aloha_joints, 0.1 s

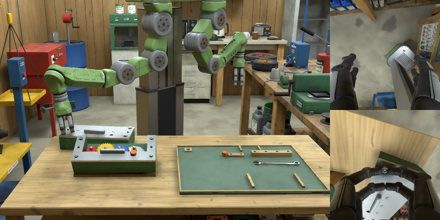R joints 99 6 58 37 130 138 -123, 21 -657 930, 6 11 -99, -89 46 0, 8, tips 19 -12 129, 18 12 129, -18 7 127, -18 -7 127. L joints 92 -49 76 90 71 -160 110, 69 467 979, 0 0 -100, 66 -76 0, 126, tips 18 74 147, 18 -74 147, -18 -74 147, -18 74 147. Torso joints 779. Base. Camera 1361 -1325 1498, -70 64 -31, 68 74 0
[1.608, -0.856, 1.334, 1.567, 1.235, -2.799, 1.914, 1.00, 0.018, 0.074, 0.147, 0.018, -0.074, 0.147, -0.018, -0.074, 0.147, -0.018, 0.074, 0.147, 1.720, 0.110, 1.008, 0.647, 2.271, 2.405, -2.148, 0.07, 0.019, -0.012, 0.129, 0.018, 0.012, 0.129, -0.018, 0.007, 0.127, -0.018, -0.007, 0.127, 0.779, 0.000, 0.000, 0.000]

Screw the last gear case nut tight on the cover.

[1.608, -0.856, 1.334, 1.567, 1.235, -2.799, 1.914, 1.00, 0.018, 0.074, 0.147, 0.018, -0.074, 0.147, -0.018, -0.074, 0.147, -0.018, 0.074, 0.147, 1.728, 0.122, 0.930, 0.748, 2.296, 2.429, -1.777, 0.00, 0.019, -0.005, 0.125, 0.018, 0.000, 0.123, -0.018, -0.001, 0.122, -0.018, 0.001, 0.123, 0.779, 0.000, 0.000, 0.000]
